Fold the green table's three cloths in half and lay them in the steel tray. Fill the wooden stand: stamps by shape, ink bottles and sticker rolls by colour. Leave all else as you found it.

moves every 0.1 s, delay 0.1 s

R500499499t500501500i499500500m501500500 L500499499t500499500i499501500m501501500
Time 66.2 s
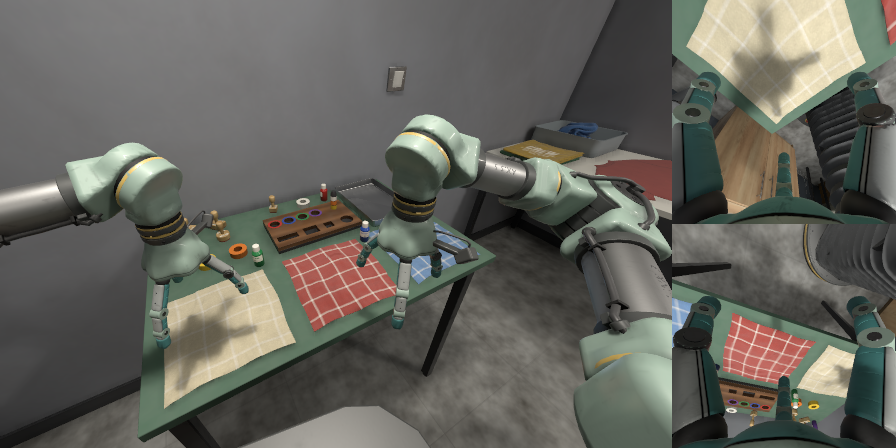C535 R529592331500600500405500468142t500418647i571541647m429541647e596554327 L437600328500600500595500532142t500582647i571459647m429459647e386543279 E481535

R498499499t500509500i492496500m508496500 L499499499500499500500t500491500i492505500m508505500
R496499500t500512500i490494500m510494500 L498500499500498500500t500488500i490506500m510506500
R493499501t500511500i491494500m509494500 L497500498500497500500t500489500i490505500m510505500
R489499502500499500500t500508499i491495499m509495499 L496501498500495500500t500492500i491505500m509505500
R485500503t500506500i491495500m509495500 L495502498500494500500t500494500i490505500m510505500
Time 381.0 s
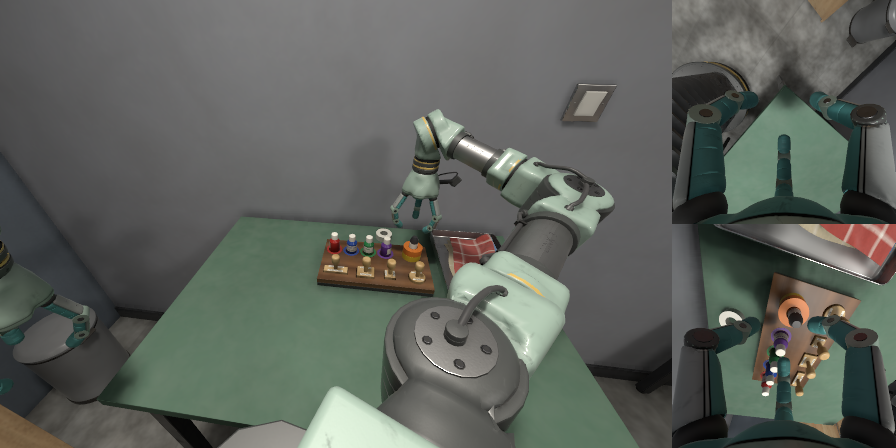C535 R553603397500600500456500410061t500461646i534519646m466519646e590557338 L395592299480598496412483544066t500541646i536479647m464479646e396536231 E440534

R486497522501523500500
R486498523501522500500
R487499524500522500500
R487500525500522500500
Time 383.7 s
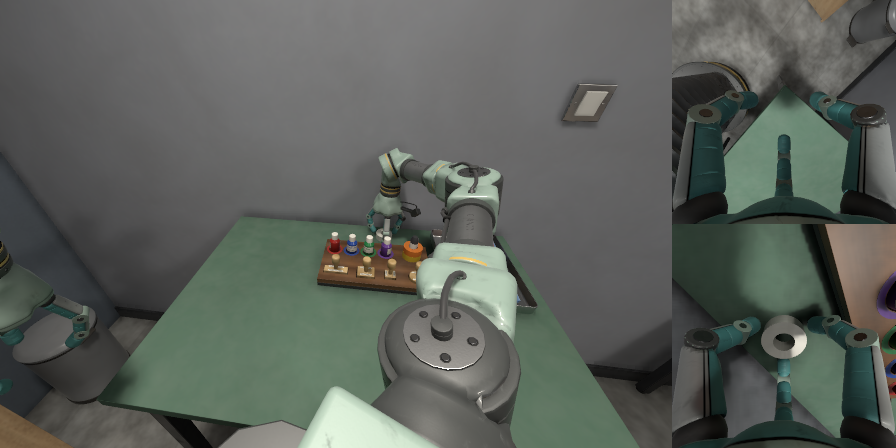C535 R542633423500600500407500463058t500463646i532518646m468518646e566561357 L395591299480598496412483544066t500541646i536479647m464479646e396536231 E440534

Rt500504500i496498500m504498500
Rt500504501i496498501
Ri497498500m503498500
Rt500501500m502499500
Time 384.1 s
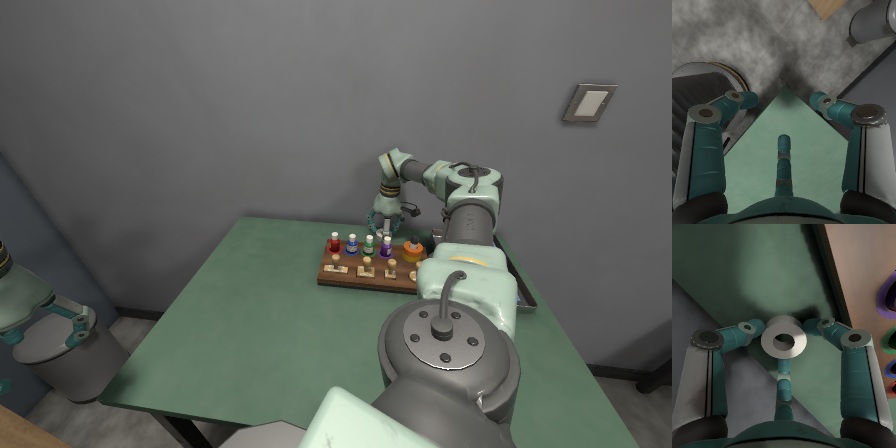C535 R542633423500600500407500463050t500467647i528517647m471517646e566561357 L395591299480598496412483544066t500541646i536479647m464479646e396536231 E440534

Rt500504498i494496497m506497498
Rt500507497i490494496m510494497
Rt500508497i490494496m511494496
Rm510494497
hold
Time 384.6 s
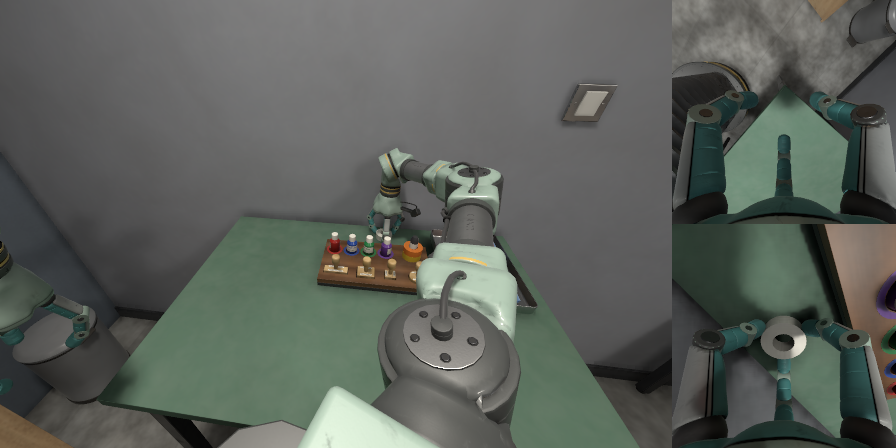C535 R542633423500600500407500463047t500468646i527516646m472516646e566561357 L395591299480598496412483544066t500541646i536479647m464479646e396536231 E440534

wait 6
R500495498
R500491498
R501484498
R501479498
R501473497
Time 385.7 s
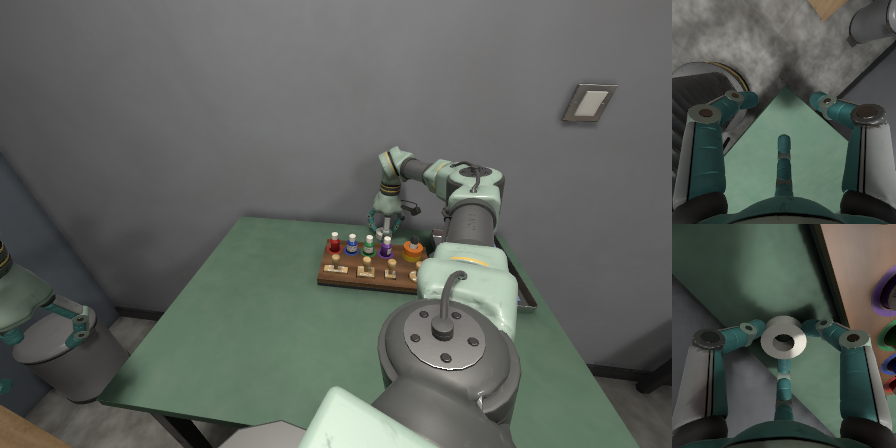C535 R542630423500600500407500463047t500468646i527516646m472516646e567561356 L395591299480598496412483544066t500541646i536479647m464479646e396536231 E440534

R501467497501500501500
R501458496501498501500
R502452494501495501500
R503453491500493500500
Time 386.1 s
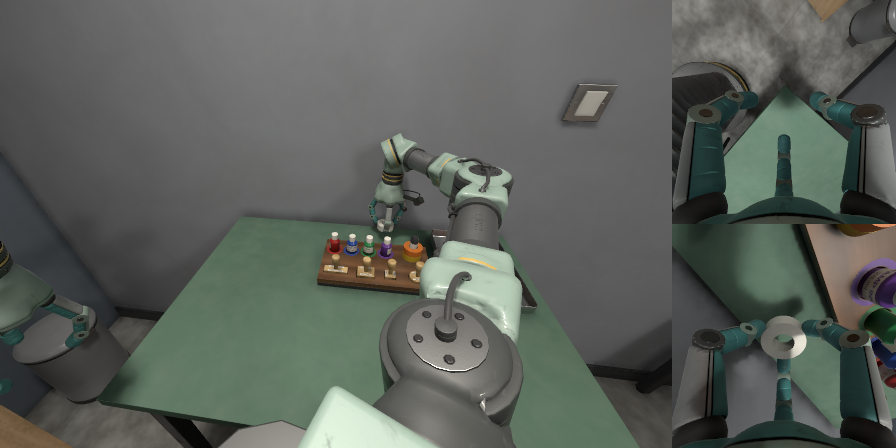C535 R542619422499600501408499461047t500468646i527516646m472516646e569559355 L395591299480598496412483544066t500541646i536479647m464479646e396536231 E440534

R505459489500491500500e504499498
R506470487500487500500e506500497
R507480485500482500500e509501495
R507486483500479500500e512500493
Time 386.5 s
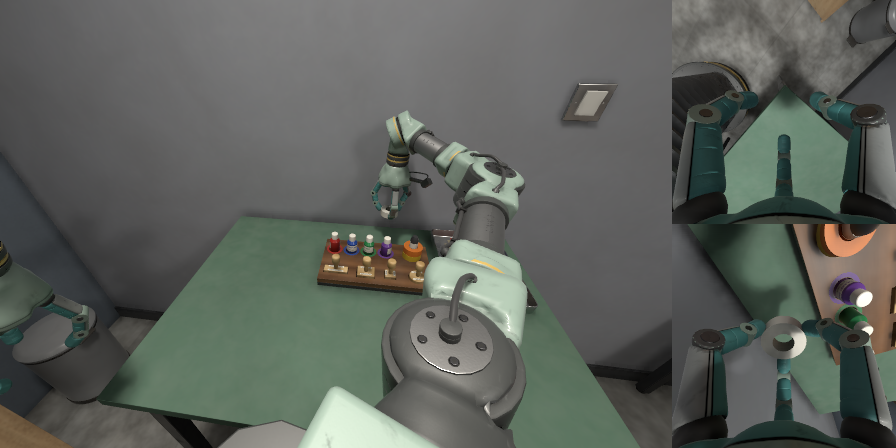C535 R543606419498600501413499451047t500468646i527516646m472516646e572558353 L395591299480598496412483544066t500541646i536479647m464479646e397536231 E440534

R508490481500479500500e513500493
R509492479500479500500
R509494478499479500500
R510495477499478500500
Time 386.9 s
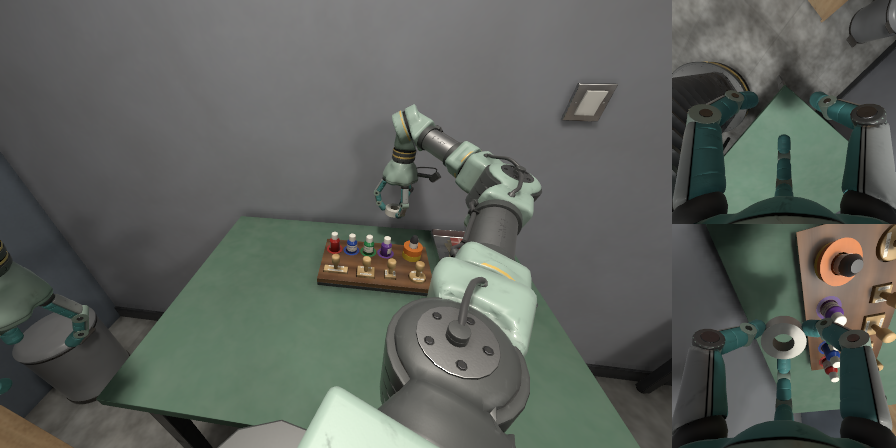C535 R546603413498600501428499431047t500468646i527516646m472516646e578558349 L395591299480598496412483544066t500541646i536479647m464479646e396536231 E440534

R510495477500478500500
R510496477500478500500
R510497477500478500500
R510498478500478500500
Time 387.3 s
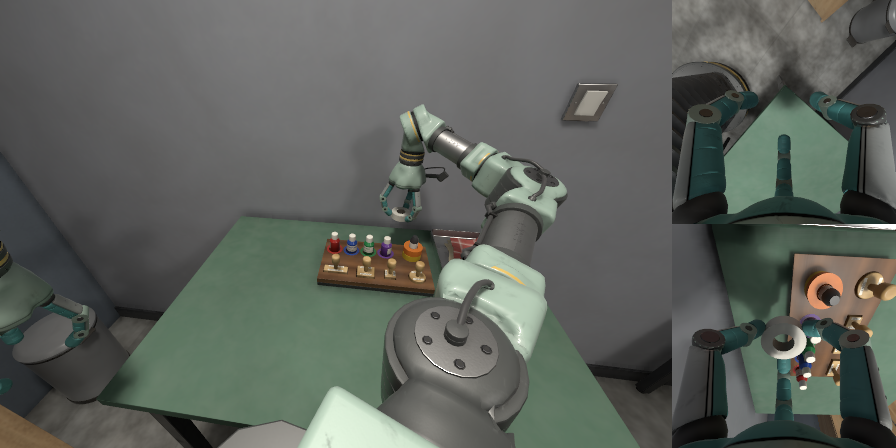C535 R549602406499600500448499415047t500468646i527516646m472516646e584557344 L395591299480598496412483544066t500541646i536479647m464479646e396536231 E440534

R510499479500479500500
R510499479500479500500
R510499478500479500500e514499486
R510499478500480500500e513501487
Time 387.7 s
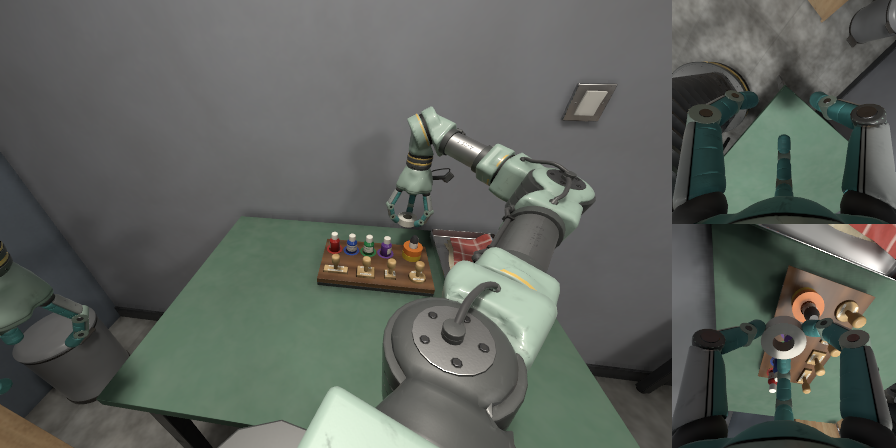C535 R552603399499600500470499405047t500468646i527516646m472516646e590556339 L395591299480598496412483544066t500541646i536479647m464479646e396536231 E440534

R509500479500482501500
R508502481500485501500
R507505484500489500500
R505507489500493500500
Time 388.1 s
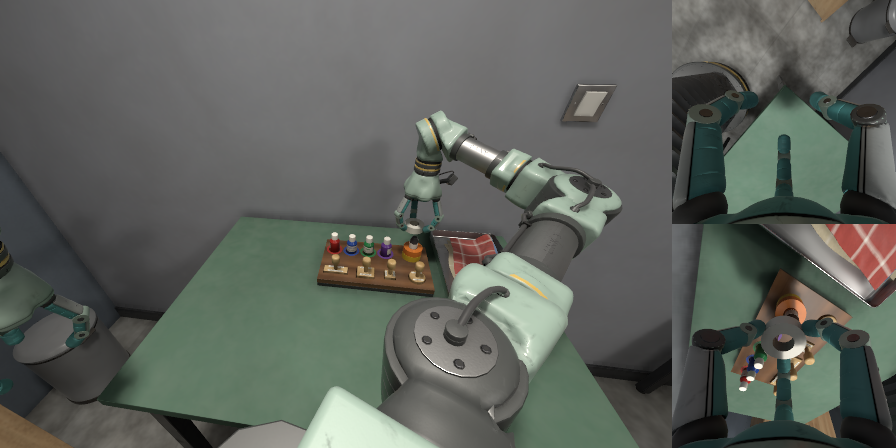C534 R555604393498600499490499400047t500468646i527516646m472516646e594557334 L395592299480598496412483544066t500541646i536479647m464479646e396536231 E440534

R503508494
R501505497
hold
hold
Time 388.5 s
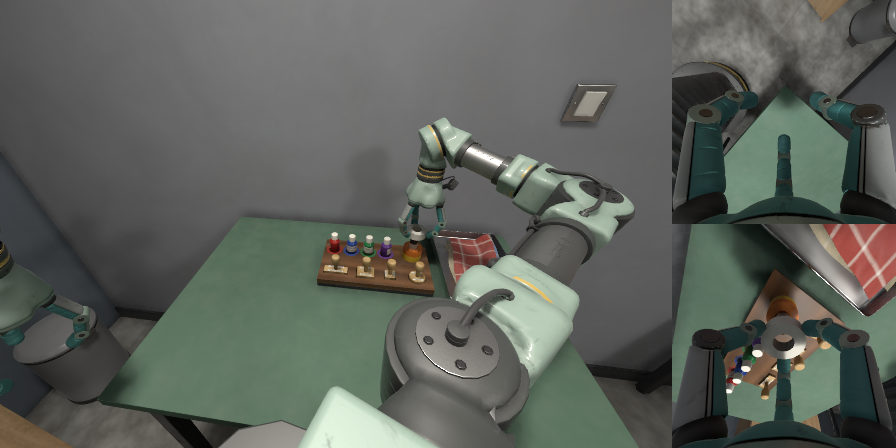C534 R556606391499600499495499400047t500468646i527516646m472516646e595558333 L395592299480598496412483544066t500541646i536479647m464479646e396536231 E440534

hold
R501499500
R501500501
R501503501
R500505500
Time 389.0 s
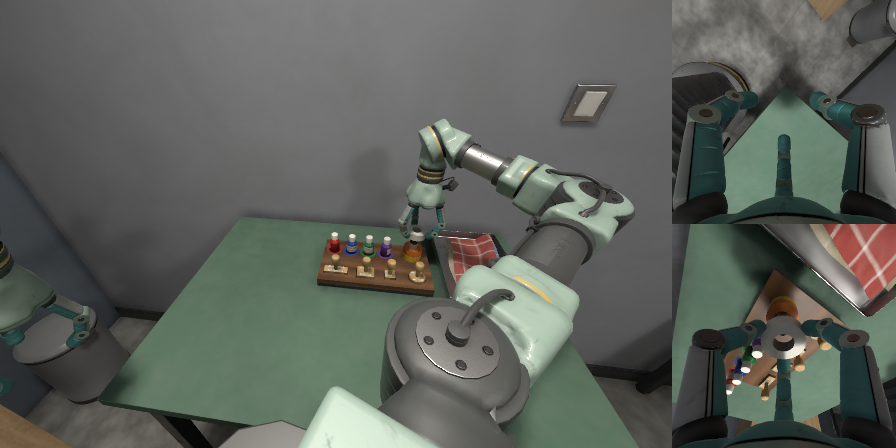C534 R556607391498600499495499400047t500468646i527516646m472516646e595558333 L395592299480598496412483544066t500541646i536479647m464479646e396536231 E440534

R500507499
R500508498
R500508498
R501509498
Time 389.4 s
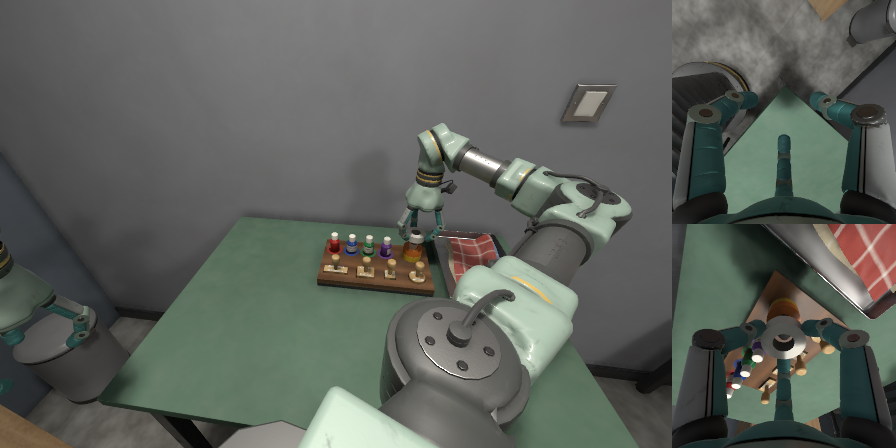C534 R556610391498600499495499400047t500468646i527516646m472516646e595559333 L395592299480598496412483544066t500541646i536479647m464479646e396536231 E440534

R501509499
R500509499
R500508499
R500508499
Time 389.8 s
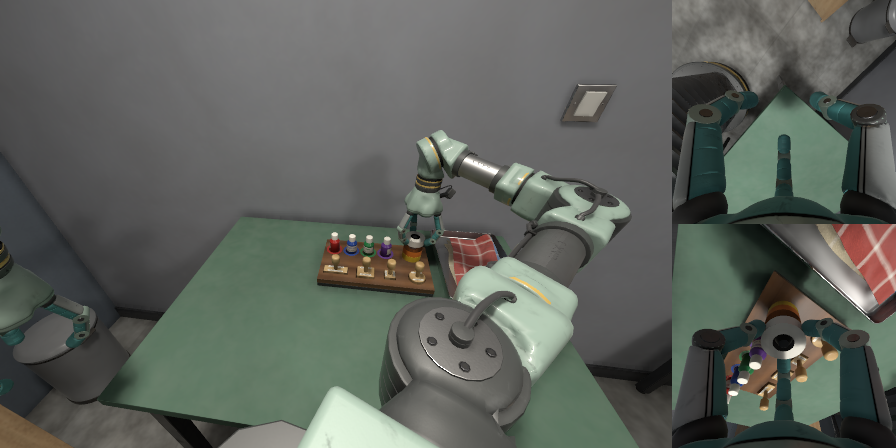C534 R556613391498600499495499400047t500468646i527516646m472516646e595560333 L395592299480598496412483544066t500541646i536479647m464479646e396536231 E440534

R500508498
R501508498
hold
hold
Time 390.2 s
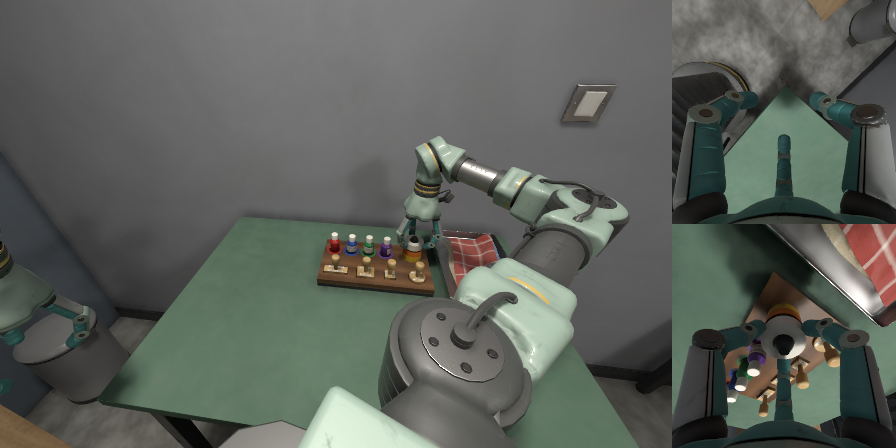C534 R556616391498600499495499400047t500468646i527516646m472516646e595561333 L395592299480598496412483544066t500541646i536479647m464479646e396536231 E440534

R500499499
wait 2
Rt500504499i496497499m505497499
Rt500499500i499500500m501500500
Rt500498500i501501500m499501500
Rt500497500i502501500m498501500
Rt500497500i503502500m497502500
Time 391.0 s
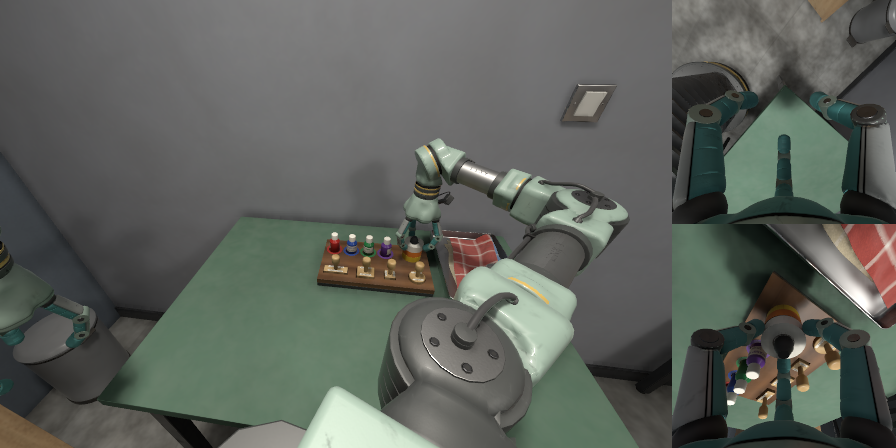C534 R556617391498600499495499400051t500466646i528517646m471517646e595561332 L395592299480598496412483544066t500541646i536479647m464479646e396536231 E440534

Rt500495500i505503500m495503500
Ri505503500
hold
hold
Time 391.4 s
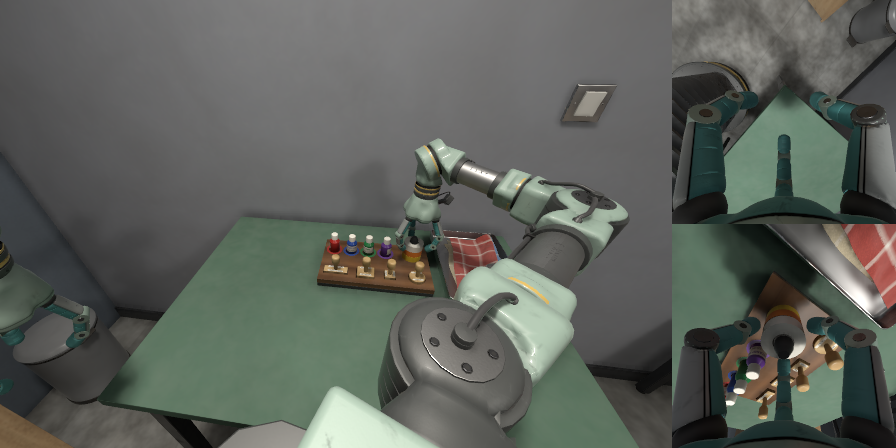C534 R556617391498600499495499400062t500461646i534520646m466519646e595561332 L395592299480598496412483544066t500541646i536479647m464479646e396536231 E440534

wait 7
R500493499t500491500i508504500m492505500
R500486499t500482500i515509500m485509500e498498503
R500474499t500483500i515508500m485509500e497493503 Le502500502
R500463498e497489503
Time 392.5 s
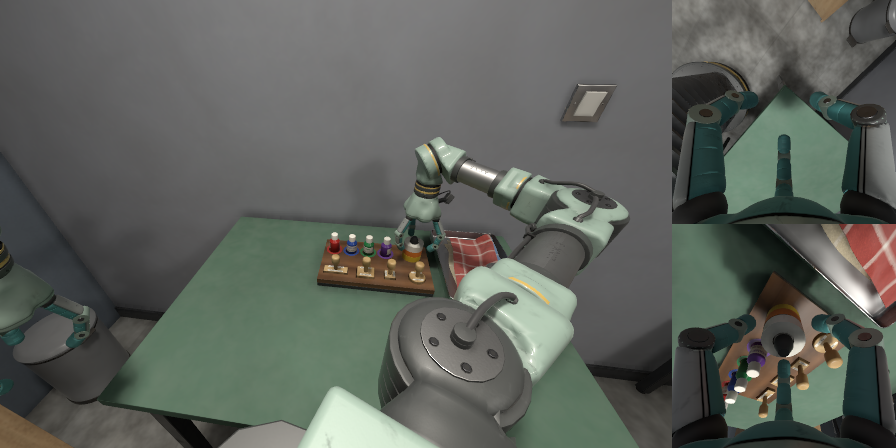C534 R556615391498600499495499400085t500449646i543525647m456525647e595560333 L395592299480598496412483544066t500541646i536479647m464479646e396536231 E440534

R500455496t500496500
R500450494
R498450491500501499500i501501500
R496452486
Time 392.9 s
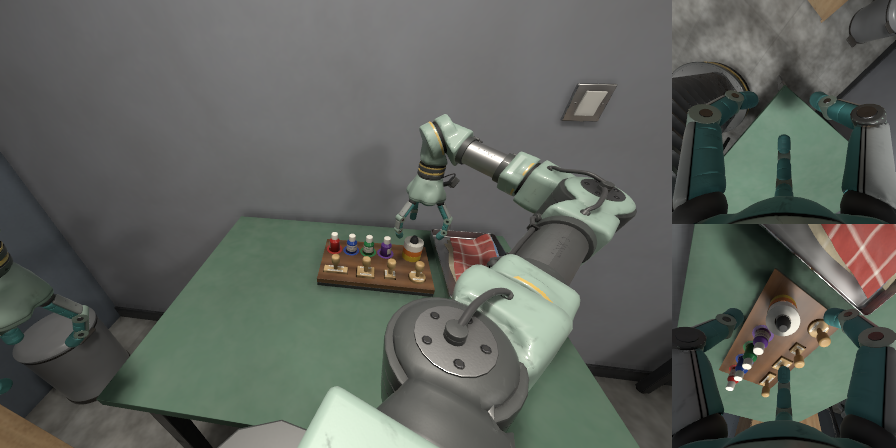C535 R556602391498600499495499400099t500442646i550528646m450529646e595556333 L395591299480598496412483544066t500541646i536479647m464479646e396536231 E440534

R493454480500502499500
R491456474500502500500e501483495
R489458468500502500500e502482493
R487460463500502500500e503478490
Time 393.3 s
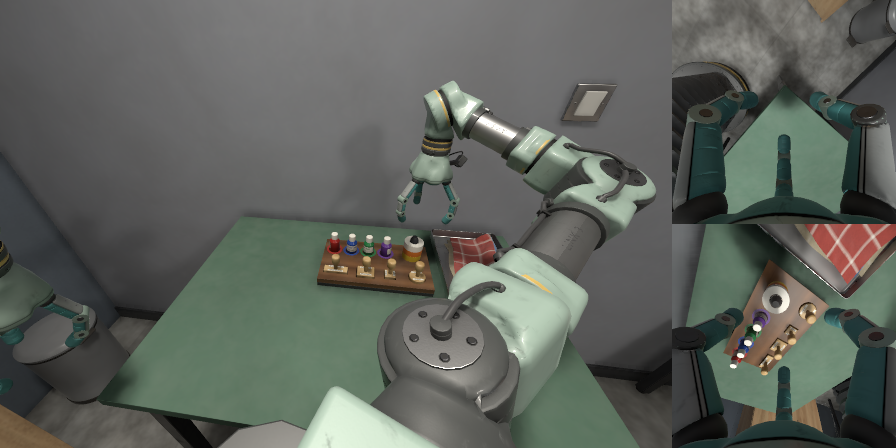C534 R553585384499600500492500400100t500442646i550529646m450529646e595547331 L395591299480598496412483544066t500541646i536479647m464479646e397536231 E440534

R486463459e504476487
R485468459500502500500e503476487
R487476465
R490483473500501500500
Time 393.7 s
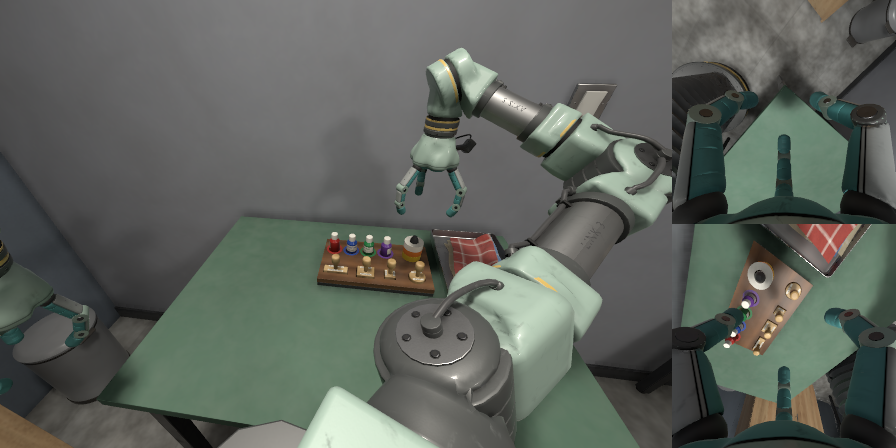C534 R549573372500600500490500400100t500442646i550529646m450529646e597539326 L395591299480598496412483544066t500541646i536479647m464479646e397536232 E440534

R494491484
hold
hold
R500498498
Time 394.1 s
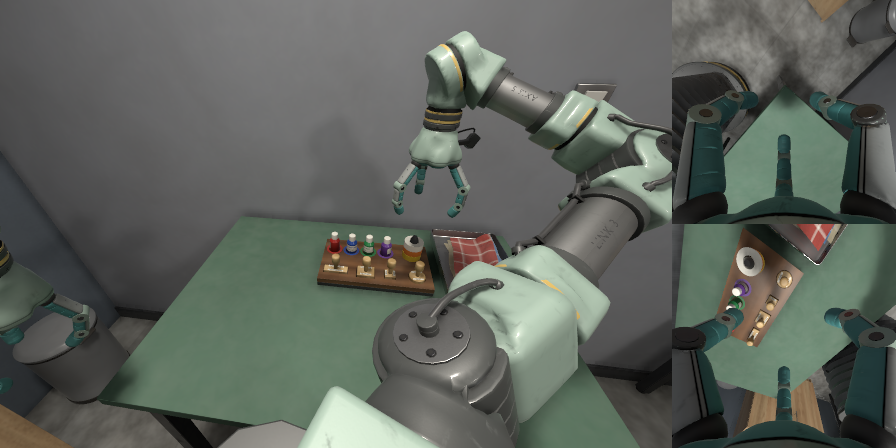C534 R546571367500600500490500401100t500442646i550529646m450529646e597538325 L395591299480598496412483544066t500541646i536479647m464479646e397536232 E440534

hold
hold
hold
hold
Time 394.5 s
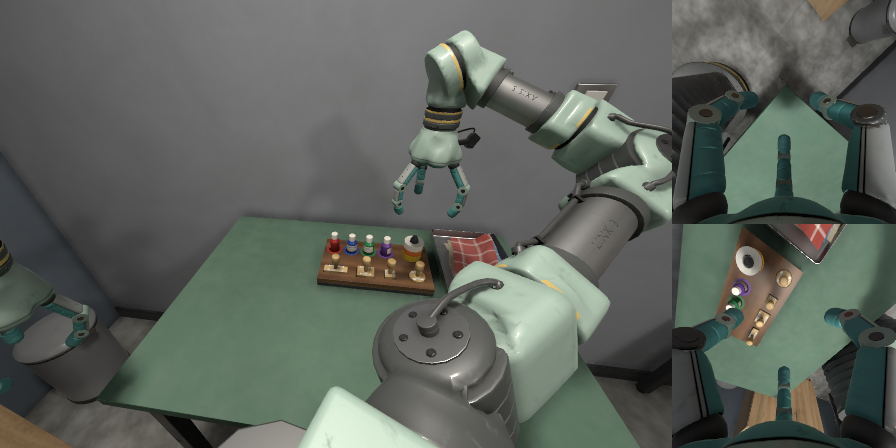C534 R546570367500600500490500401100t500442646i550529646m450529646e597538325 L395591299480598496412483544066t500541646i536479647m464479646e397536232 E440534

hold
hold
hold
hold
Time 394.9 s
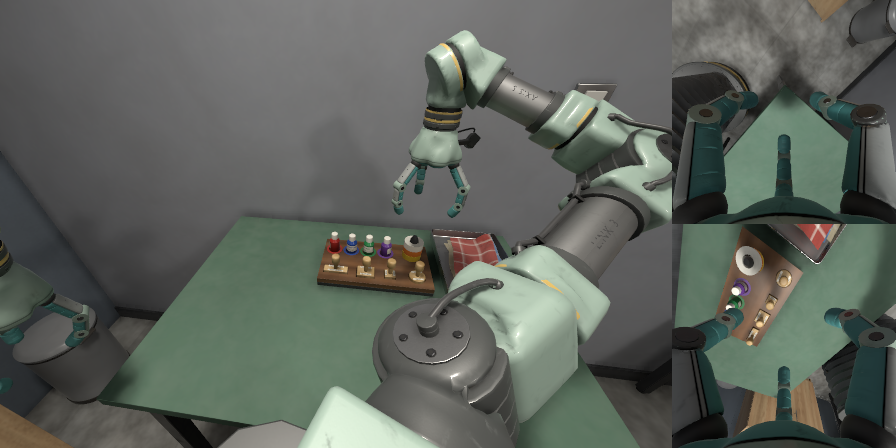C534 R546570367500600500490500401100t500442646i550529646m450529646e597538325 L395591299480598496412483544066t500541646i536479647m464479646e397536232 E440534

done
